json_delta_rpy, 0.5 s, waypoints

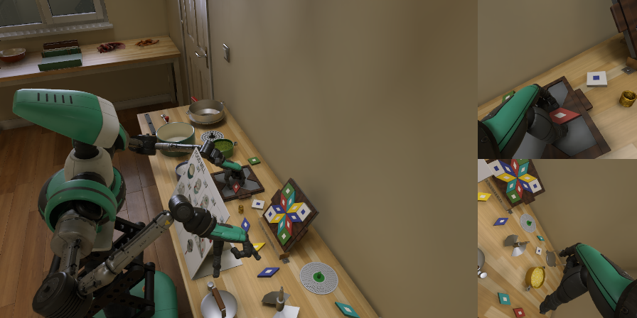R 470 -468 320, 13 -44 -89, 96 26 1, 72, tips 15 -12 123, 15 106 124, 6 43 74, -10 40 66, -21 39 60. L 574 180 28, 5 -24 -97, -99 -16 -1, 24, tips 15 -20 124, 15 -73 125, 7 -45 62, -10 -41 56, -22 -42 51. Base. Camera 382 -1036 1073, 14 80 -59, 98 -18 -2

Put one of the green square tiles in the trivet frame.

{"right": {"position": {"x": 0.1, "y": 0.0, "z": 0.0}, "grip": 0.74, "thumb": {"thumb_x": -0.2, "thumb_y": 0.3, "thumb_z": 0.1}, "index": {"index_x": 0.2, "index_y": 0.1, "index_z": 0.4}, "middle": {"middle_x": 0.0, "middle_y": 0.0, "middle_z": -0.1}, "ring": {"ring_x": 0.0, "ring_y": 0.3, "ring_z": 0.1}, "little": {"little_x": 0.8, "little_y": -0.1, "little_z": 0.0}}, "left": {"position": {"x": -0.5, "y": -0.2, "z": 6.8}, "thumb": {"thumb_x": 0.3, "thumb_y": 0.4, "thumb_z": 0.0}, "index": {"index_x": 0.0, "index_y": -1.1, "index_z": 0.0}, "middle": {"middle_x": 0.0, "middle_y": 1.7, "middle_z": 10.7}, "ring": {"ring_x": 0.0, "ring_y": 1.3, "ring_z": 7.4}, "little": {"little_x": 0.4, "little_y": 2.1, "little_z": 6.0}}, "base": {"forward": 0.1, "left": -0.1, "turn_left": 0.0}}
